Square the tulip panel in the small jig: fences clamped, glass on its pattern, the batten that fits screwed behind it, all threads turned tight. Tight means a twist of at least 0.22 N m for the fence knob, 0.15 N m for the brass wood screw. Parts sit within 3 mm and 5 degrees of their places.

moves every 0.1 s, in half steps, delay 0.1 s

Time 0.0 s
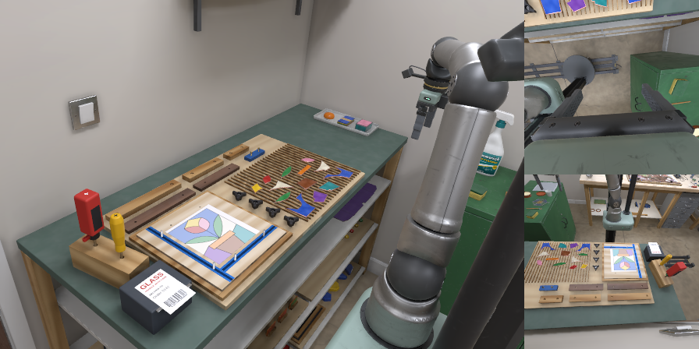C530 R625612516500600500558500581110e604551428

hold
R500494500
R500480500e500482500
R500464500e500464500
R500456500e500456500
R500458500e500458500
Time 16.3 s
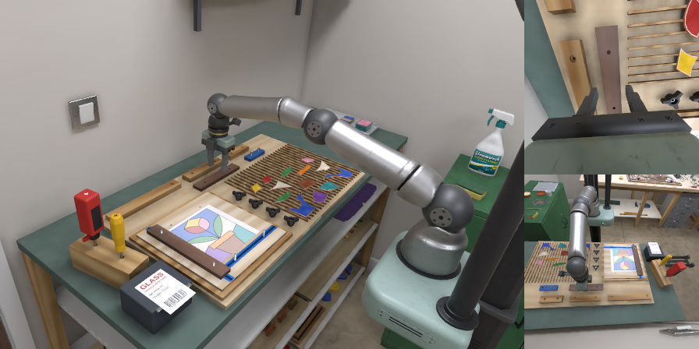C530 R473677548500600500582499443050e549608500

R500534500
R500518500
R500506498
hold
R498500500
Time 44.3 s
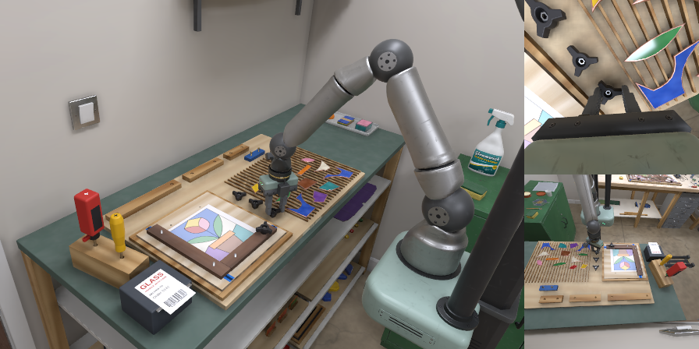C530 R524683500500600500591500543037e580555483

R487430469500482500500
R470440443500462500500
R457464416500444498500
R452488400500432498500
R449502395500430500500e469514493
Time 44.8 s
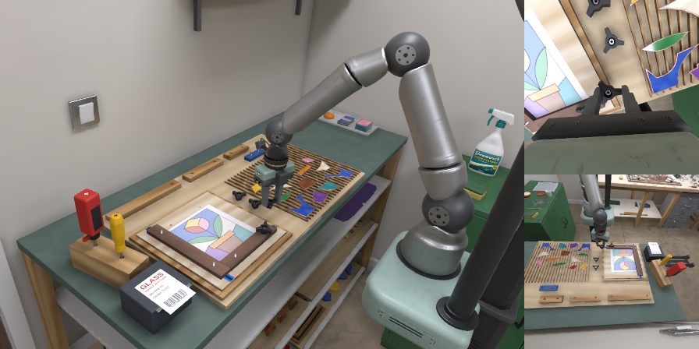C530 R518668488500600500576500565037e584549476

R449502393500430500500
R449500393498430500500
R447500395498430500500
R450500399500432500500
R454504406500438502500
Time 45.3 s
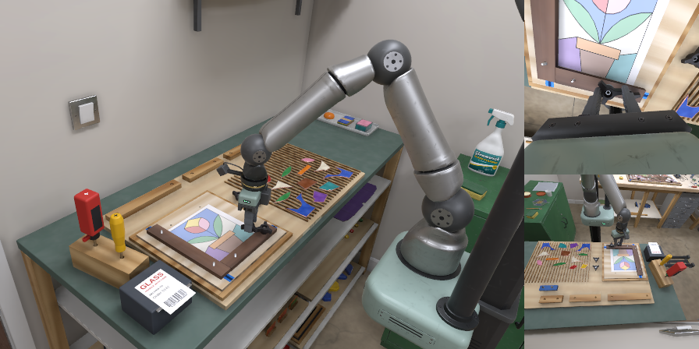C530 R504668458501600500517500598037e574554473

R469518435498458502500
R485530467498478500500
R493522489500490500500
hold
hold
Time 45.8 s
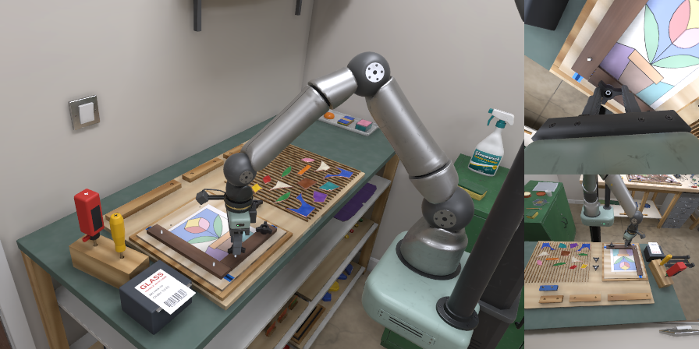C530 R496673443500600500482500598037e564561470

hold
hold
hold
R502500500
R502502500
R500504500
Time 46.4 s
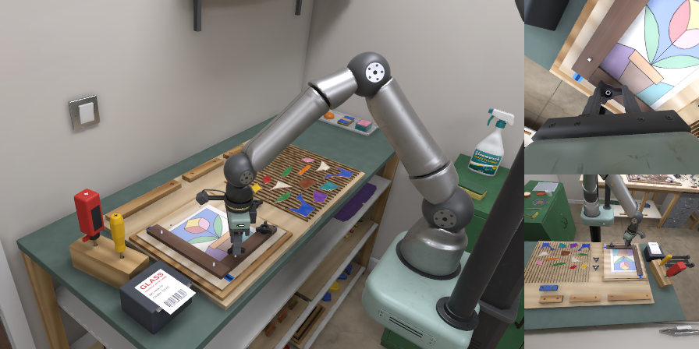C530 R496672443500600500482500598037e564560470

R500506500
R500506500
R500506500
R500506500
hold
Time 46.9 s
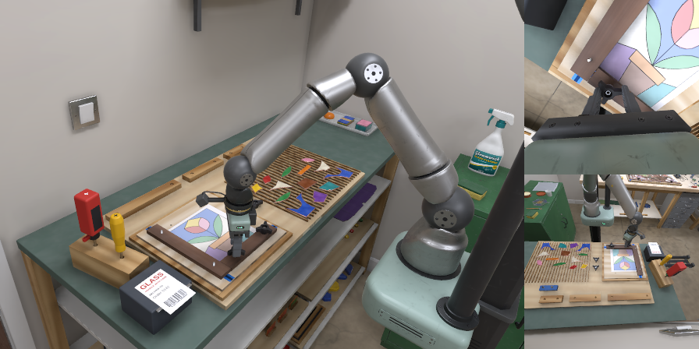C530 R496674443500600500482500598037e563561470

hold
R500500500500500500511
hold
R496500500
R472502503500496500500
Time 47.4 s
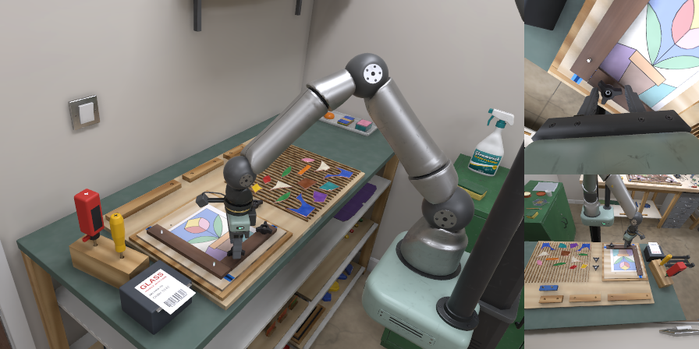C530 R496674443500600500482500598048e563561470

R449502509500490500500
R455502531500486500500
R481500552500486500500e497516534
R513500553500486500500
R542500540500486500500
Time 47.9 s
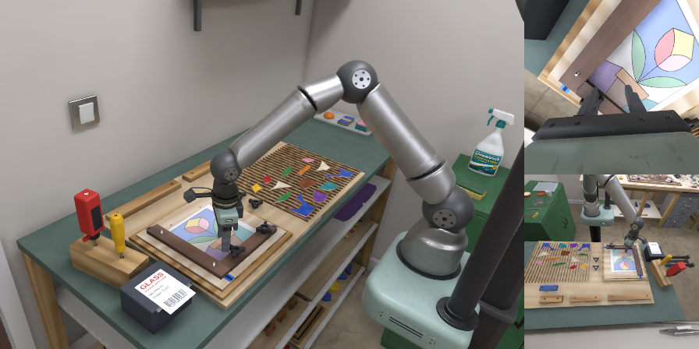C530 R488675450501600500472500596048e559567474

R558498516500486502500
R558500494500486500500
R539500464500488500500
R515500444500488500500
R482500443500486498500
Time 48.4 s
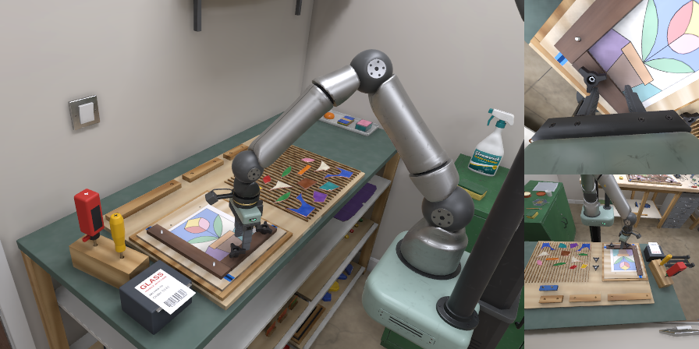C530 R500675449499600500460500592047e567560476

R453502454500486498500
R436502478500486500500
R438500502500486500500
R455500533498486500500
R477500553498486502500e499518534
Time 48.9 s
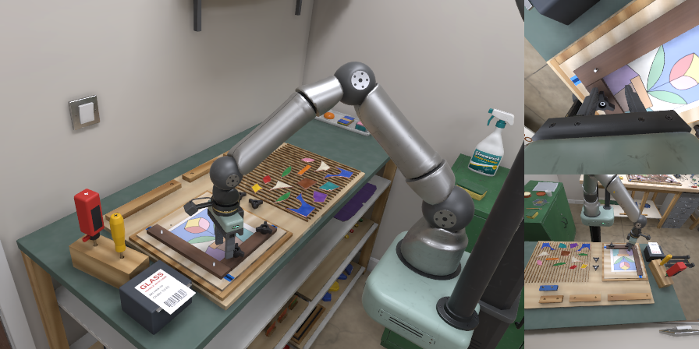C530 R488675443501600500447500585048e558567473

R510500555500488502500e520498536
R539500544500488502500
R554500519502486500500
R556500492502486500500
R539502464500486500500
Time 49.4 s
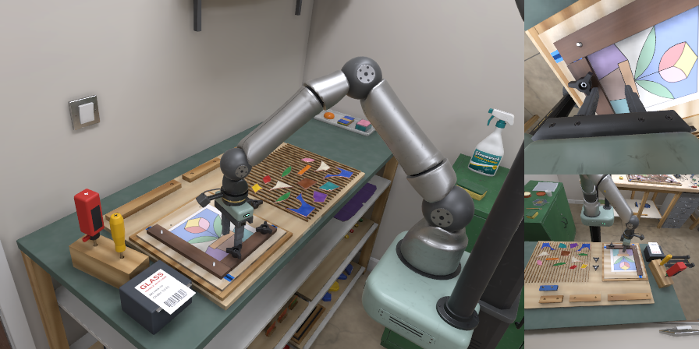C530 R495675453500600500437500578048e563566481

R519502446500486498500
R486500439500486498500
R458500446500486500500
R443500474498486500500
R440500502498486500500
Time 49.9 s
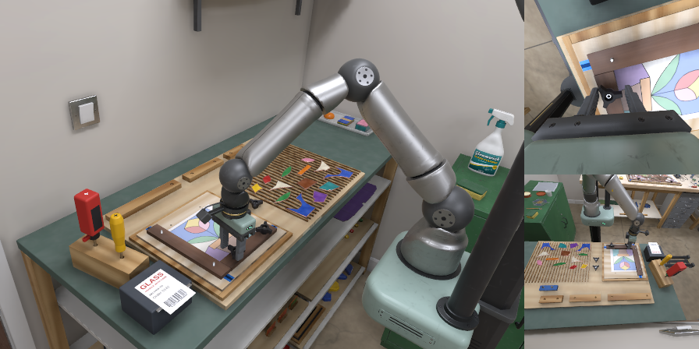C530 R492675440500600501427500568048e560566475

R455500531500488500500
R477500551500488500500e499518530
R508500558500486502500e518500540
R533502551500486502500
R553500523500486500500
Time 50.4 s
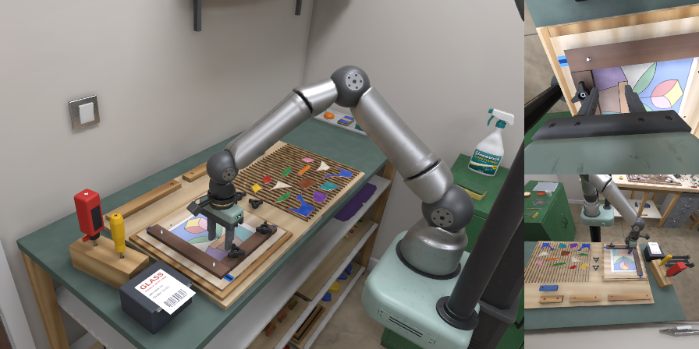C530 R487675450500600500419500558048e557572481

R556500492500486500500
R539500464500486500500
R517500444500486498500
R489502435500486498500
R468502441500488500500
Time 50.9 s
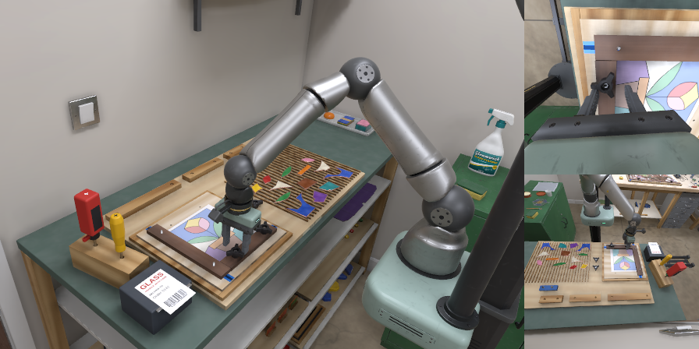C530 R496675444500600500412500547048e562566481

R447500469500488500500
R440500502500486500500
R457500530500486500500
R481500550500486500500
R508500560500488502500e520502540
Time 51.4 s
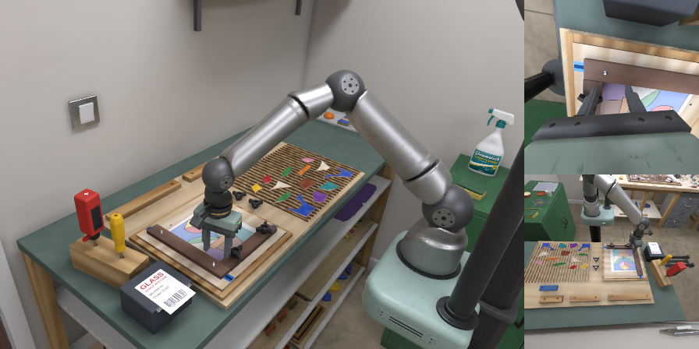C530 R484675442501600500406501535048e554574478

R528500556500488502500e532490539
R549500527500486500500
R555500490500486500500
R538502462500486500500
R515502448500486498500
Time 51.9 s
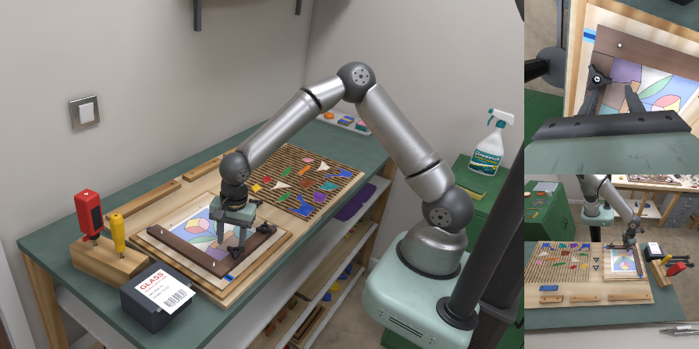C530 R494675448500600500403500523047e562570485

R502500462
R500500482500498500500
hold
hold
R500500498500464500497
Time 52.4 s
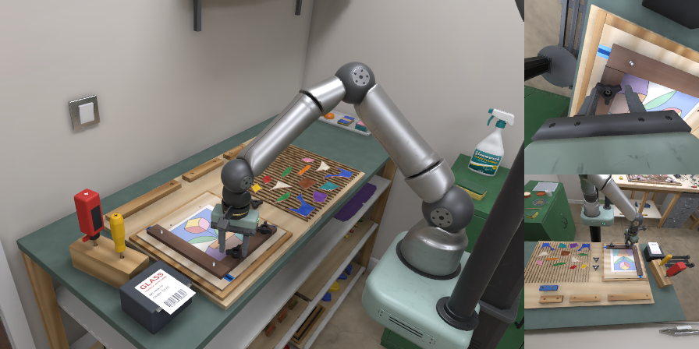C530 R495676442500600500402500518048e560570482

R500500496500434500500
R500502498500452500500
R500500500500484500460
R500500500500498500460
R500500500500500500490
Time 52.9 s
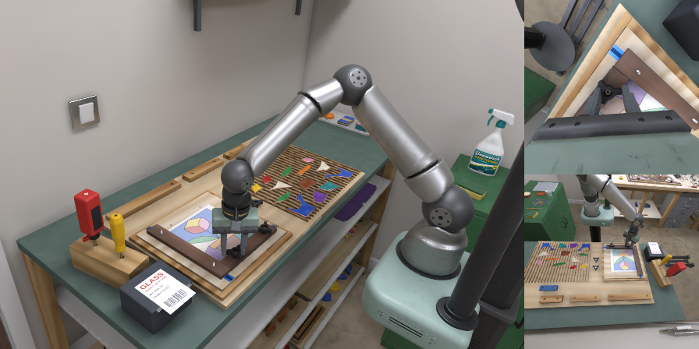C530 R495676441500600501401500485037e560572485

R500500500500500500490
R500500500500506500490
R500500502500534500500e502494496
R500500502500564500500
R500500504500576500500
R502500504500576500500
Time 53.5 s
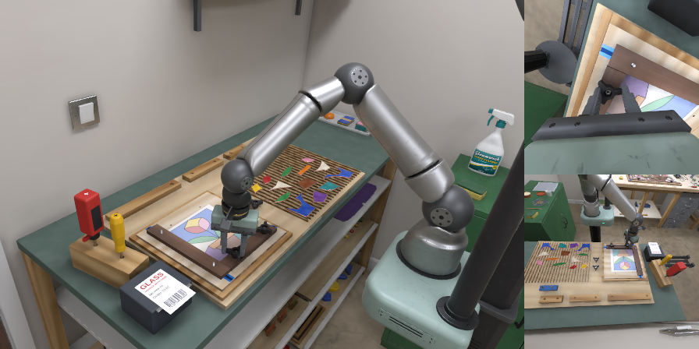C530 R495676442500600500402500518037e560570483

R502500504500576500500
R502500502500576500500
R502498502500576500500e506484479
R502498502500576500500
R502498502500576500500
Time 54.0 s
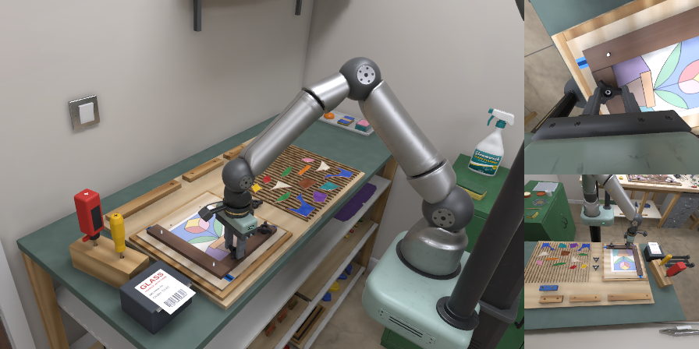C530 R496676442500600500439500579037e561565476

R502498502500578500500
R502498500500578502500
R502498500500574502500
R502498500500558500500
R502498500502542500500
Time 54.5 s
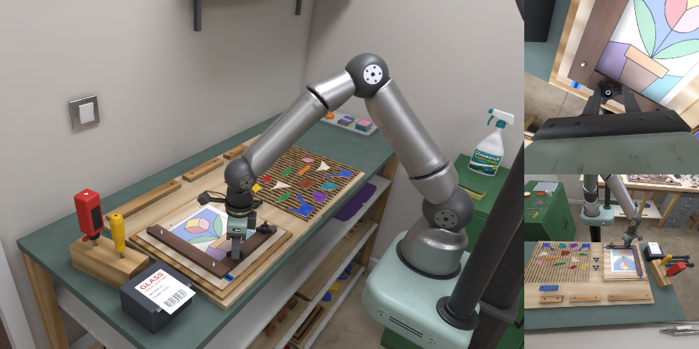C530 R497676443500600500505500600037e563561469

R502498500502526500500
hold
hold
hold
hold
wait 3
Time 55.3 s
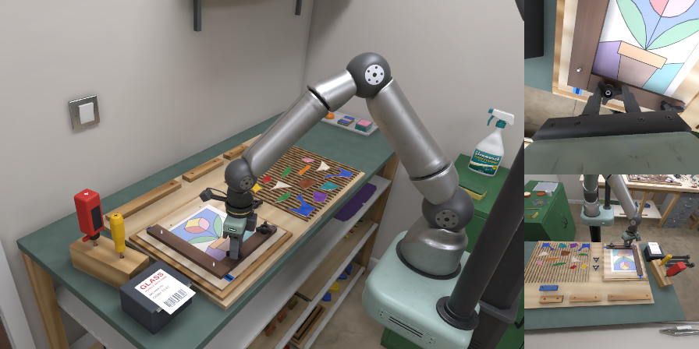C530 R497676443500600501519500598037e563560466

R502498500500510500500
R502498500500516500500
R502498500500514500500
hold
hold
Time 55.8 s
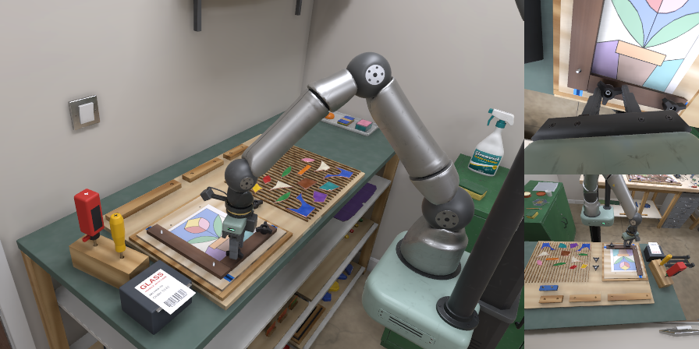C530 R497676443500600501524499597037e563560465

R502498500500506500510
hold
R500498500
hold
hold
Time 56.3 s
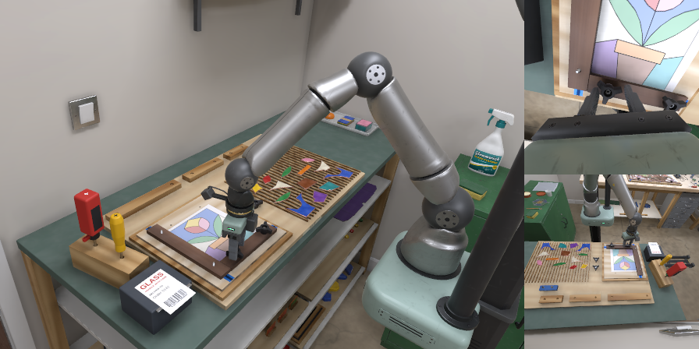C530 R497675443500600501527499596047e563559465

hold
hold
hold
R500502500
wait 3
R502476516500492500503e516492519
R506454538500482500500
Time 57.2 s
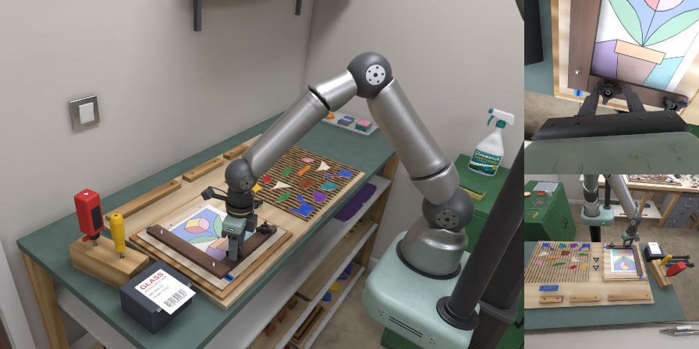C530 R497676443500600501527499596047e563559465

R512466575498462500500
R515488607500442500500
R519500627500434498500
R521500627500434498500
R519500625500432500500
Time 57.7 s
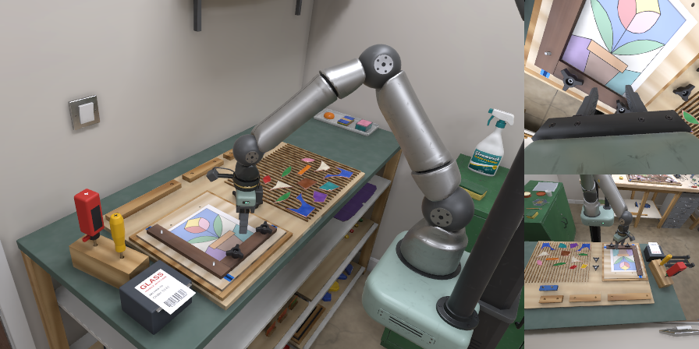C530 R500669465500600500486500599050e572558480

R519500625500432500500
R520502625500434500500e540526574
R518502619500436500500e537530571
R516508597500448500500e528528556
R511514569502462500500e516524541
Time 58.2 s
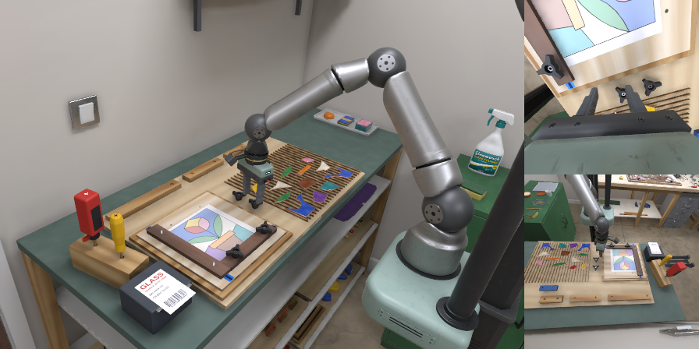C530 R506669500500600500430500571050e583564500

R506510536502480500500e508514521
R501502512500494500500e503504506
hold
hold
R500526498
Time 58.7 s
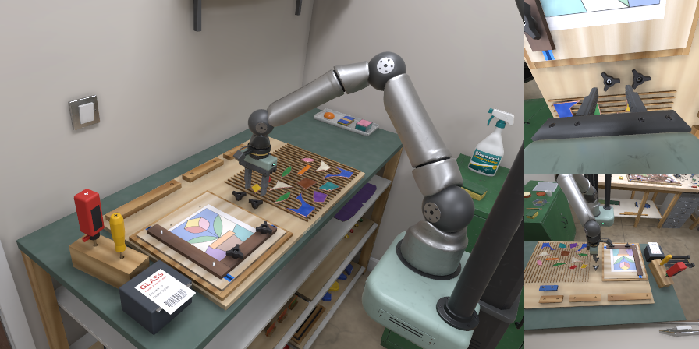C530 R507671510500600500418500557050e585567505

R498552498
R498556498
R500544500
R500524500
R498508500
